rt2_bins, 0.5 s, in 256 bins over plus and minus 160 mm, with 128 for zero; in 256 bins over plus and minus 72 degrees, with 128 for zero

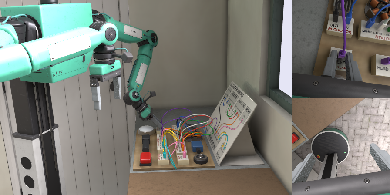R 456 -243 376, 0 0 -100, 1 -100 0, 110. L 335 410 45, 60 28 -75, 42 -91 0, 18. Base. Camera 1026 -1109 671, -43 86 -27, 90 43 -5

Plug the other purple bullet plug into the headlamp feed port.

0 128 128 128 128 128 128 0 106 133 169 128 128 128 214 128 128 128
